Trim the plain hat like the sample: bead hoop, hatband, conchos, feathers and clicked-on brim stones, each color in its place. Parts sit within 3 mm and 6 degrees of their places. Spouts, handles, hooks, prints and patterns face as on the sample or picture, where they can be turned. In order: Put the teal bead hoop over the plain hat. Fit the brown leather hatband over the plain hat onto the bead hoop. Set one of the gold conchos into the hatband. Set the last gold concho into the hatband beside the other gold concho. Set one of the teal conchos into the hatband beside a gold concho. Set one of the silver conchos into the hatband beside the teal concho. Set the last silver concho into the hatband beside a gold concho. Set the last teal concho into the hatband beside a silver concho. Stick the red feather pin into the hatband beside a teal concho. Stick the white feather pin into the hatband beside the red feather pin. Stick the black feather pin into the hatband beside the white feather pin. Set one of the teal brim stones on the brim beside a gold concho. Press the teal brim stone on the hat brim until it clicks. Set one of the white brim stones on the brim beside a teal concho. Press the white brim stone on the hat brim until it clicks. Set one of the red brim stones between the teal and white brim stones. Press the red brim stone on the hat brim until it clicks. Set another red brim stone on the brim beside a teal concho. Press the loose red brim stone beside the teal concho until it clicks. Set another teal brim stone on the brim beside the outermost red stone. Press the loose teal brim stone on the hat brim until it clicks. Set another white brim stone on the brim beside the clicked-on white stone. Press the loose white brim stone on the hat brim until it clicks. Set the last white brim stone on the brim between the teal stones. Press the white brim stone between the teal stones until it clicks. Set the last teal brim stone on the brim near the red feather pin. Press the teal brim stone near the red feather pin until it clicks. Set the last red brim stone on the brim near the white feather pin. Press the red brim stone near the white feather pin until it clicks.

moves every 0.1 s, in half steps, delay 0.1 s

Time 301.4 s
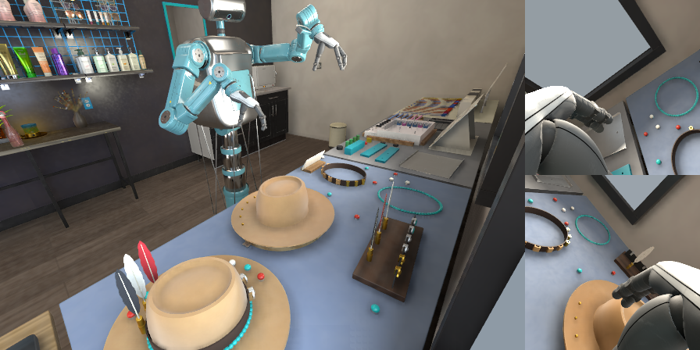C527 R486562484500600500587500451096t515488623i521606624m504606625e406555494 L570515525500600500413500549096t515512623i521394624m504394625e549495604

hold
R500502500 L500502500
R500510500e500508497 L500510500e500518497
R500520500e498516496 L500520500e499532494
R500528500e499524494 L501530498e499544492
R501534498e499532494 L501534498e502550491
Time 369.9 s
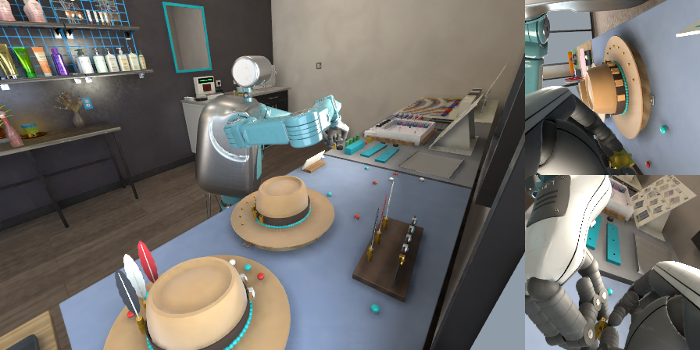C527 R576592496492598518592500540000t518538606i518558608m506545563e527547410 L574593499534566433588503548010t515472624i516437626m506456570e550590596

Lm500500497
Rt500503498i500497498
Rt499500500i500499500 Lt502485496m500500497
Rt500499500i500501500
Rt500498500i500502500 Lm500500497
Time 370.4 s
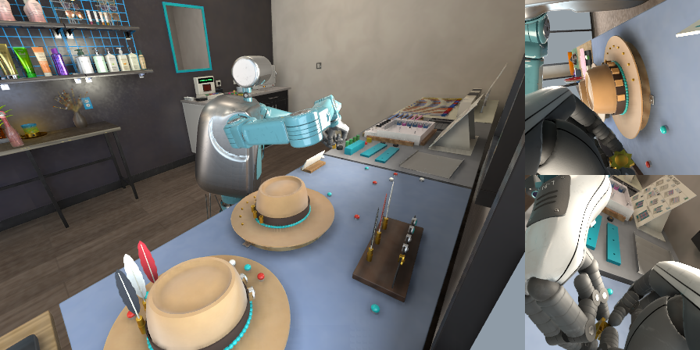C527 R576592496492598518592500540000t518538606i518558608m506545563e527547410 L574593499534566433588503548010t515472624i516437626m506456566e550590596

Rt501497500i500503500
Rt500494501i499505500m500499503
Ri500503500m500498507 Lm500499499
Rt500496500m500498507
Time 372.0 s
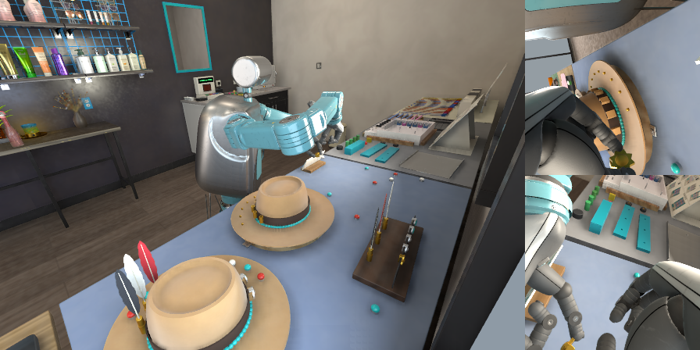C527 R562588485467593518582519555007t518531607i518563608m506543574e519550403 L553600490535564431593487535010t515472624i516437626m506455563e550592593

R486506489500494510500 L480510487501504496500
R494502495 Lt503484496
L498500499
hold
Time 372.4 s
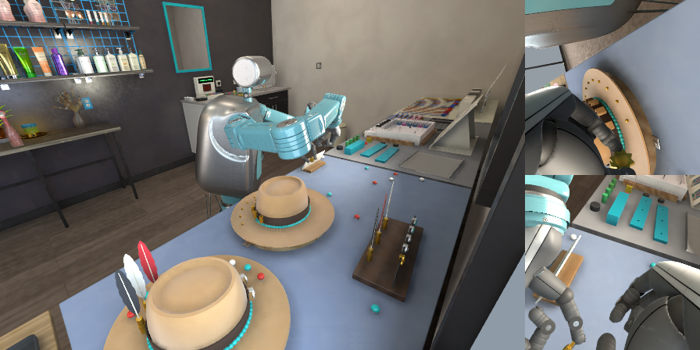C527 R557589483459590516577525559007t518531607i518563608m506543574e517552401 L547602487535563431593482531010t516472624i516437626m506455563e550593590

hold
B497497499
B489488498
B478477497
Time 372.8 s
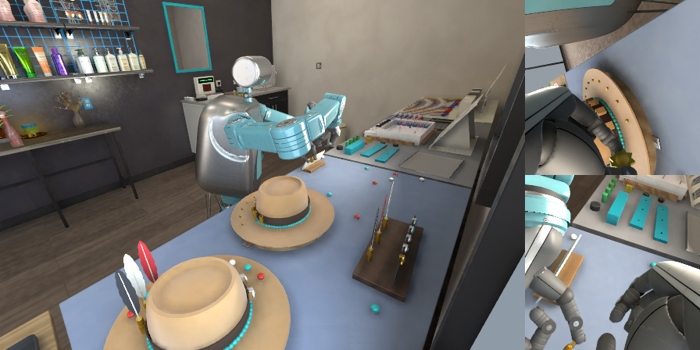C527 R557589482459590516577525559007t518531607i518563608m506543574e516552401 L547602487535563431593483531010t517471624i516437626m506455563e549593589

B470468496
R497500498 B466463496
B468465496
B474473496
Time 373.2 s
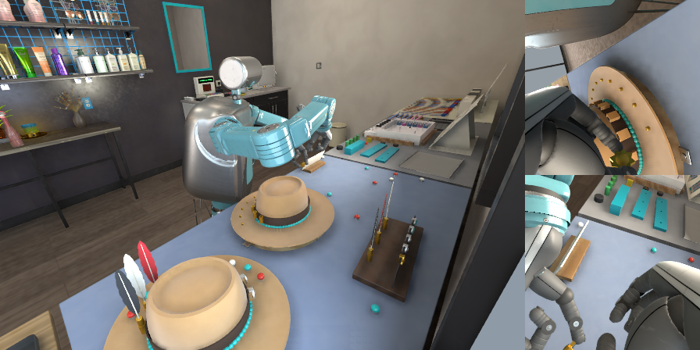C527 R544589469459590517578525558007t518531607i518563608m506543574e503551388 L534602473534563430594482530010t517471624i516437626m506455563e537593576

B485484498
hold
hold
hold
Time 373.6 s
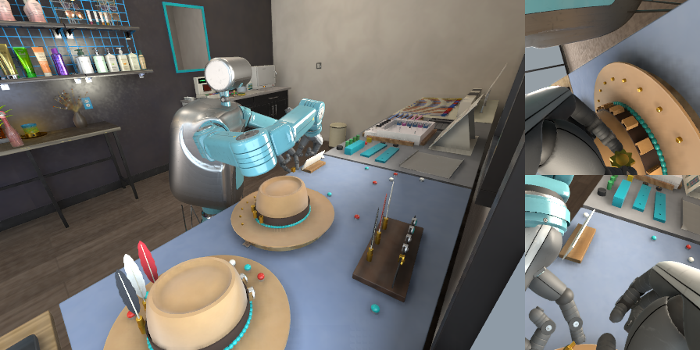C527 R535589460459590517578524557007t518531607i518563608m506543574e493552379 L525602464534563430594482529010t517471624i516437626m506455563e530593567

hold
hold
hold
R494502495500498503500 L489506494500502497500
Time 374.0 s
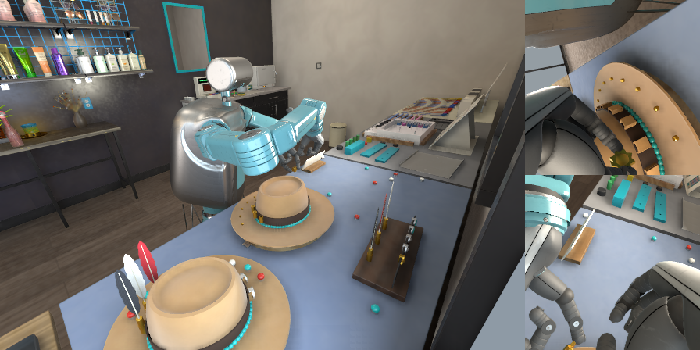C527 R536589460459590517578525557007t518531607i518563608m506543574e494552380 L526602465534563430594482529010t517471624i516437626m506455563e530593568

R483506489500496507500 L477512487501504496500
R472510484500492513500 L463520477502508491500
R464512478499488517500 L450526470501512488500
R461512475498488519500 L444528468502512487500
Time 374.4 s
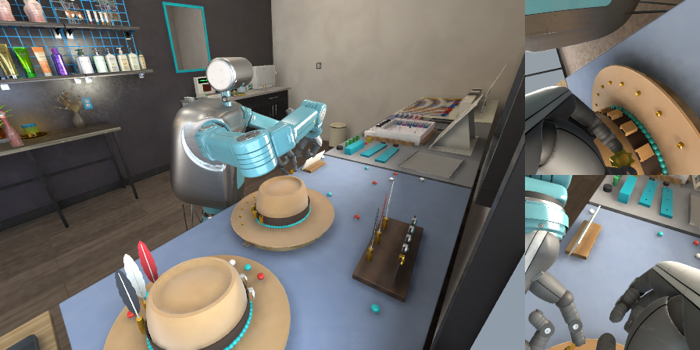C527 R532591458454587516575529560007t518531607i518563608m506543574e493553379 L521605462534562429594479526010t517471624i516437626m506455563e530594565

R461512478498490519500 L446526469501510488500t501485496
R471510485498492516500 L458520476500508490500
R481508488497494510500 L474514485499506494500
R492504494 L488506493500504497500
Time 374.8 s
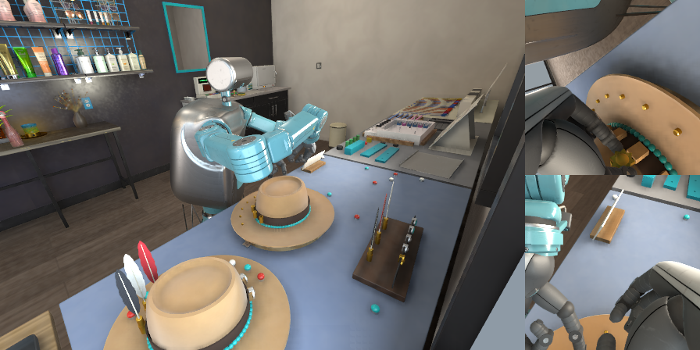C527 R524593454442581511566538565007t518531607i518563608m506543574e490555377 L511610456534560427594470519010t517472624i516437626m506455563e529596558

hold
hold
R500500500
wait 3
L502500501
hold
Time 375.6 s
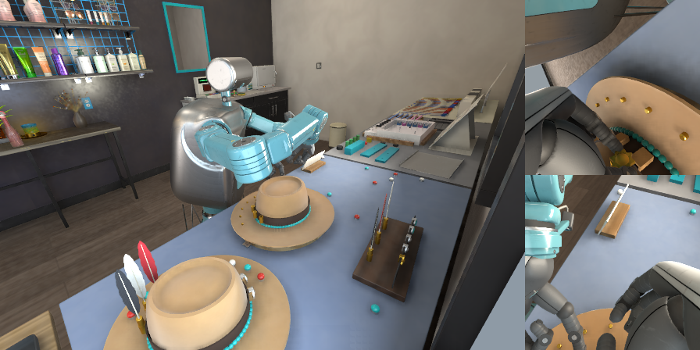C527 R523593453441580510565540565007t518531607i518563608m506543574e490555377 L509611455533559427594469517010t517472624i516437626m506455563e529596557

hold
hold
L501504496500502500500t500485495
L503506490500504497500
L501508488498506496500
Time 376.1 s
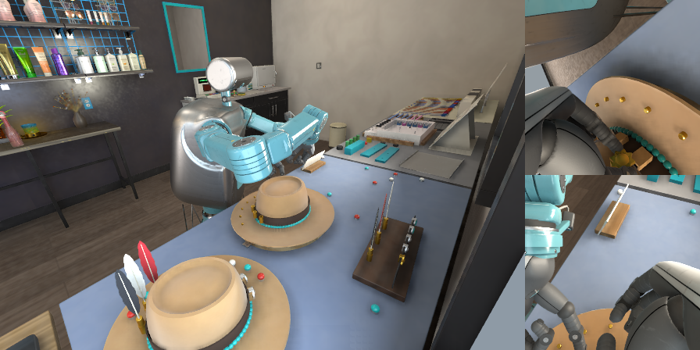C527 R523593453441580510565540565007t518531607i518563608m506543574e490555377 L509611455533559427594469517010t516472624i516437626m506455563e529596557

L501506488497506498500
L502506491
L502504494
L500504497503500500500
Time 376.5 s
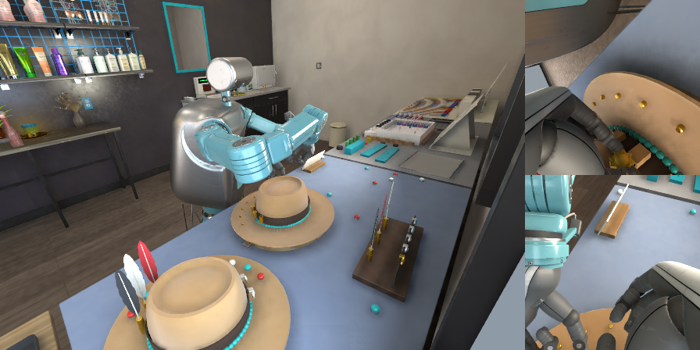C527 R523593453441580510565540565007t518531607i518563608m506543574e490555377 L510612452531558425594468514010t515471624i516437626m506455563e528596555

L498504499504500501500
L498502499504500501500
L498502499503500502500
L500506500501500516500
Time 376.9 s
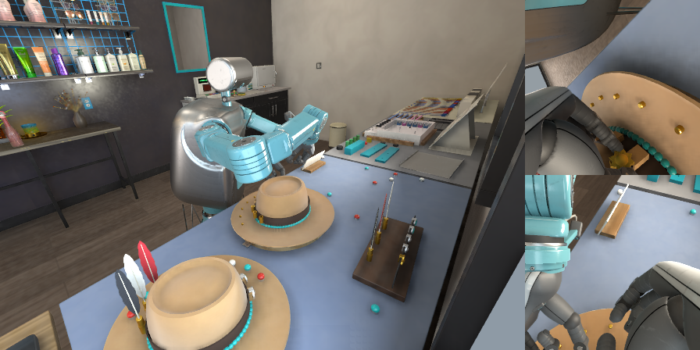C527 R523593453441580510565540565007t518531607i518563608m506543574e490555377 L509613452531560426594468513010t515472624i516437626m506455563e528596554

L504510501497500528500
L506508502497500520500
L503504500
hold
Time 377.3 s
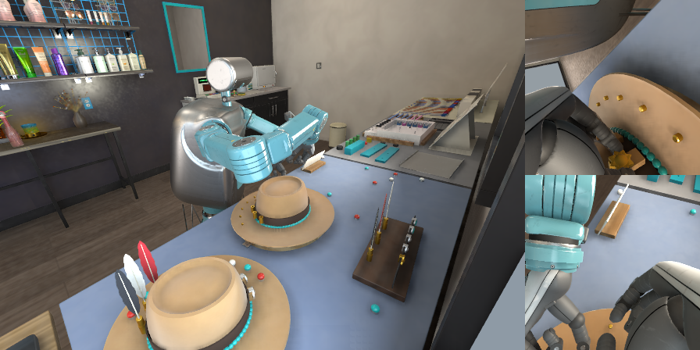C527 R523593453441580510565540565007t518531607i518563608m506543574e490555377 L510614452523562425597481513010t515471624i516437626m506455563e527599555

hold
L500504500500498507500t503484496i502516495
L500506500499498514500
L502508501499498522500
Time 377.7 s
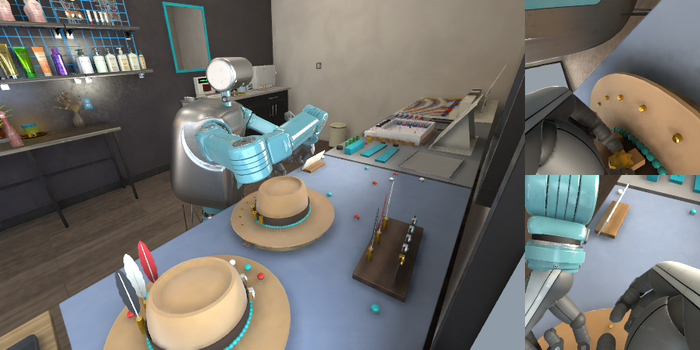C527 R523593453441580510565540565007t518531607i518563608m506543574e490555377 L510615452522563425598483514010t515472624i516437626m506455563e527599555

L503510500501498526500
L503510500500498523500
L502510501499500517500
L502512501499500512500
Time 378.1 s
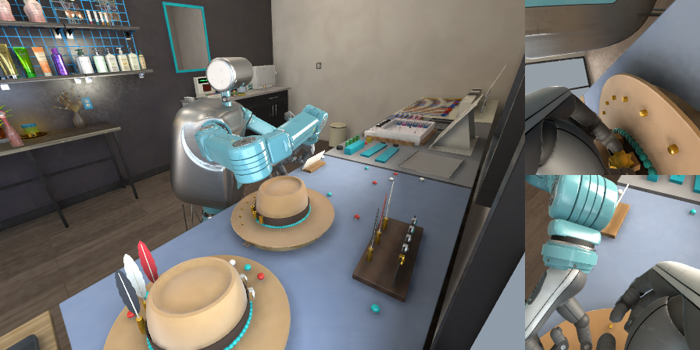C527 R523593453441580510565540565007t518531607i518563608m506543574e490555377 L510616452512565425599499515010t515472624i516437626m506455563e525603556

L502512501500500507500
hold
Lt504483495
R500500500
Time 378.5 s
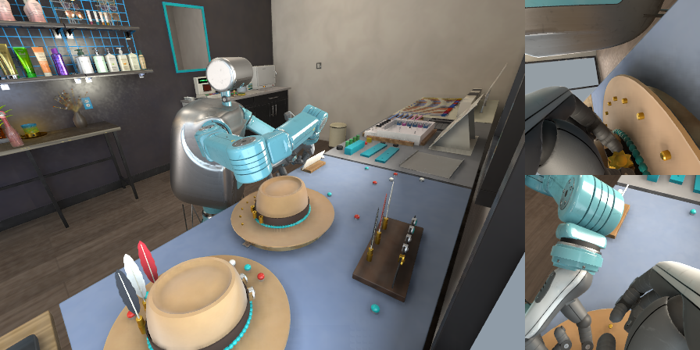C527 R523593453441580510565540565007t518531607i518563608m506543574e490555377 L510617452508565425599505515010t514472624i516437626m506455563e523605556

hold
Lt503487497i501513496
Lt501496499i500504499
Lt500501500i500499500
Lt500501500
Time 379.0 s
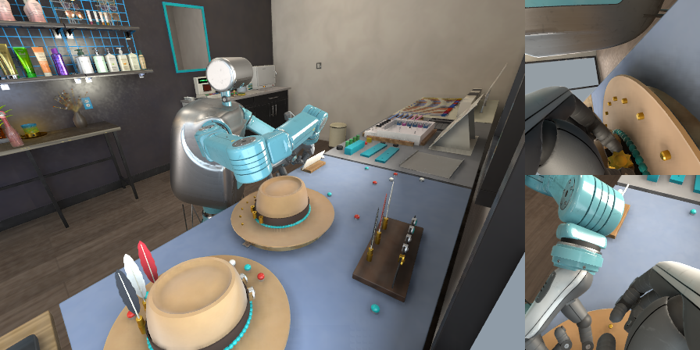C527 R523593453441580510565540565007t518531607i518563608m506543574e490555377 L510618452508565425599505515011t514472624i515437626m506455563e523605556

Lt500502500i500499500
Lt500502500i500498500
Lt501505500i501494500m500500502
Lt501503500m500502504
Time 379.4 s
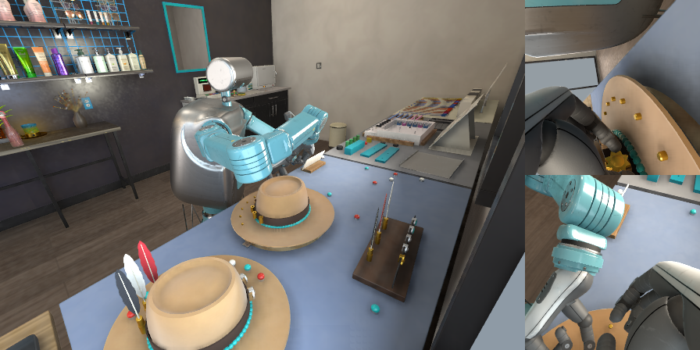C527 R523593453441580510565540565007t518531607i518563608m506543574e490555377 L510618452508566425599504515015t514474624i515434626m506455563e523605556

Lt501501500i500497499m500502507
Lm500501507
Lm500499506
L500492507m500499504
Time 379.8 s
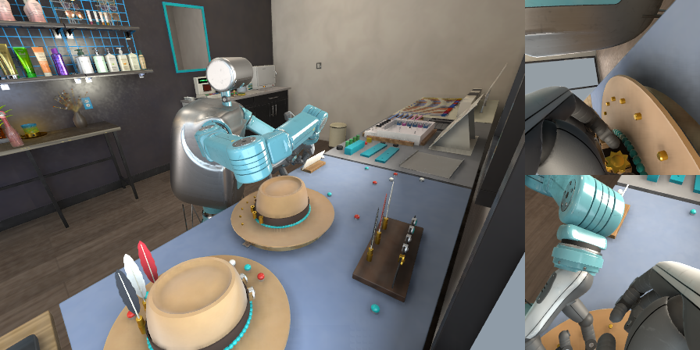C527 R523593453441580510565540565007t518531607i518563608m506543574e490555377 L510618452508566425599504515018t515476624i515430625m506457571e523605556

L499484514
L498476526
L496472532
L497476528
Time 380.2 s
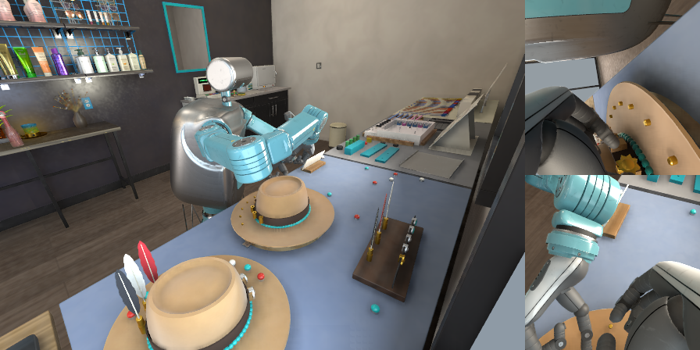C527 R523593453441580510565540565007t518531607i518563608m506543574e490555377 L509614456509566425599504515018t515476624i515429625m507457574e524604559

L498482519
L500490510
hold
hold
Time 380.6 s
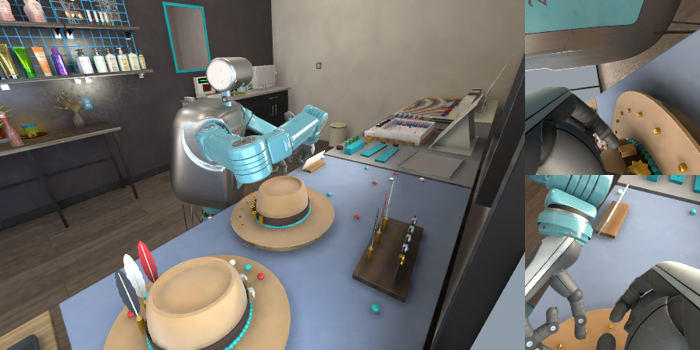C527 R523593453441580510565540565007t518531607i518563608m506543574e490555377 L509611460509566425599504515018t515476624i515429625m507457574e525603562

L498500499
R501500498 L498498499t500502500i500499500
R504498491501506498500 L500490500
R512494481500512497500 L500478500
R521488466498518493500 L500464500
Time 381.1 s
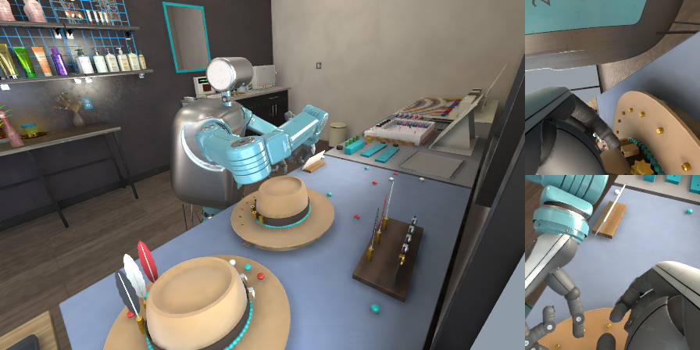C527 R524593452441580512567539563007t518531607i518563608m506543574e489555377 L509610460508566425599505515020t515478624i515429625m507457574e525603562

R529484452494524491500 L500458500
R536480437491532488500 L500464500
R543476427490540487500 L498474499
R550474418488546486500 L500484500
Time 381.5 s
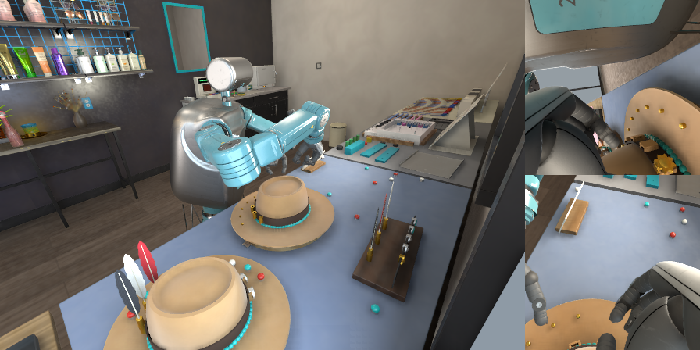C527 R531589441450585519581537547007t518531607i518563608m506543574e483555374 L509602460509566425599504515021t515478624i515428625m507457574e527599561

R554472413487548485500
R553472410484550488500e476490492
R552472412483550489500e488488496
R553472414480548490500e498488503
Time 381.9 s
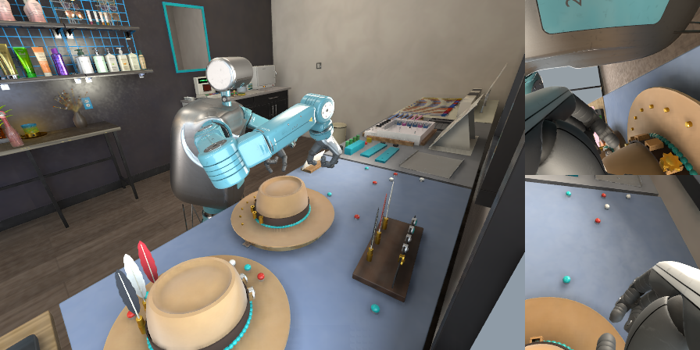C527 R543584422467591525594531511007t518531607i518563608m506543574e476554371 L509600460508566425599504515021t515478624i515428625m507457574e528598560

R554472416479548491500e508484506
R556472417479550494500
R554472416480550497500
R556474417478550499500
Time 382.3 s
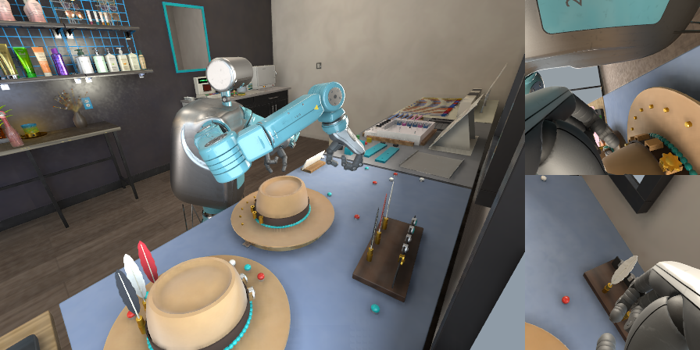C527 R554578404480596522593526472007t518531607i518563608m506543574e477551372 L509600460508566425599504515021t515478624i515428625m507457574e528598560

R555474418477550500500
R553476424479546501500
R548478431482542504500
R541482443484536505500
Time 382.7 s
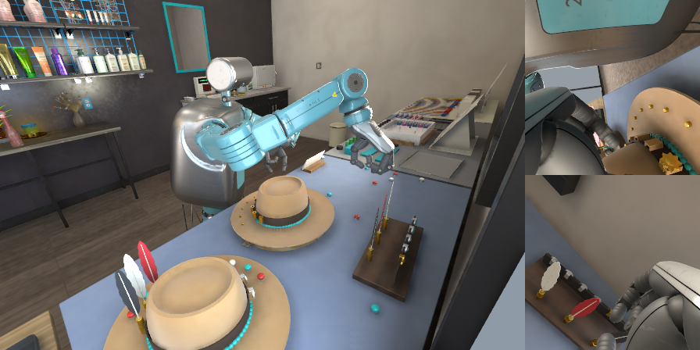C527 R566572386486598514577520439007t518531607i518563608m506543574e486546377 L509601460508566425599504515021t515478624i515428625m507457574e528598560

R532486454486530505500
R524490468490520503500e529482525
R516494479493512502500e517484518
R507496490497506500500
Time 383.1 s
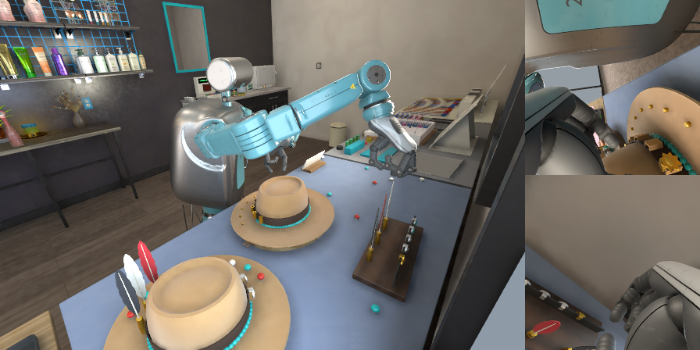C527 R572570377485598509562517424007t518531607i518563608m506543574e494542383 L509601460508566425599504515021t515478624i515428625m507457574e528598560

hold
hold
hold
R502500501
B501501500
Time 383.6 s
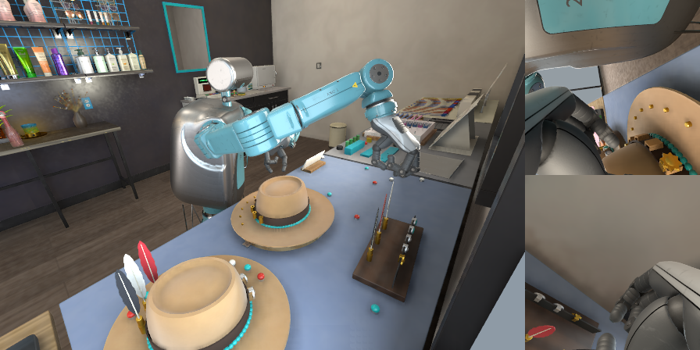C527 R572569376485598509561516423007t518531607i518563608m506543574e495541384 L509601460508566425599504515021t515478624i515428625m507457574e528598560

B505505497
B513513492
B522522487
B531530483
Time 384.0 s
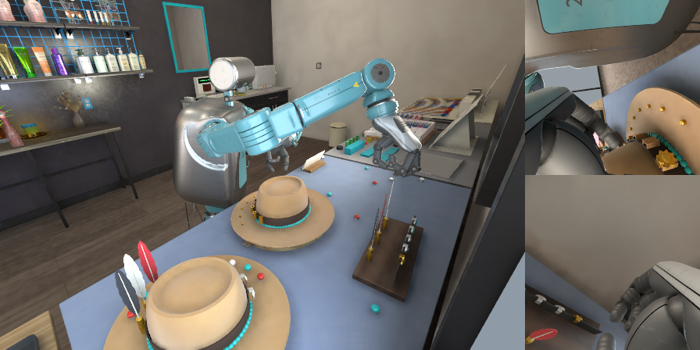C527 R574569377485598509560516422007t518531607i518563608m506543574e497541386 L512601462507566425599504513021t515478624i515428625m507457574e531598562

B537536479
B541540476
B543542475
B543542475
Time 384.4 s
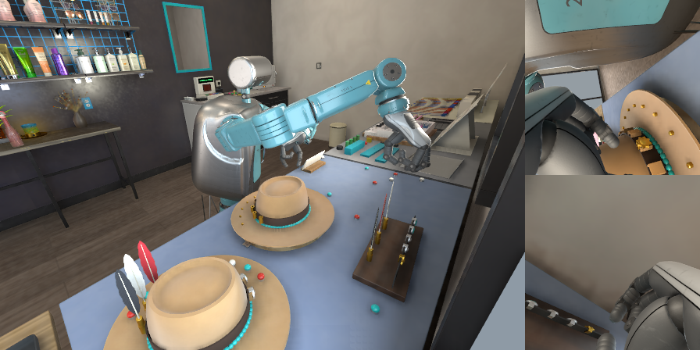C527 R583569383486598510554516418007t518531607i518563608m506543574e506541396 L527601472502566425600504507021t515478624i515428625m507457574e552598569

B541540476
B537536478
B531530482
B523523487
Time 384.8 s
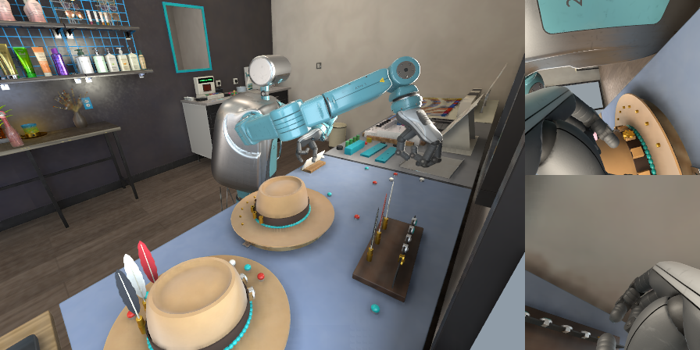C527 R593569389486598511548516414007t518531607i518563608m506543574e517541407 L544601481497566425600505499021t515478624i515428625m507457574e576598577

B514514492
B506505496
hold
hold
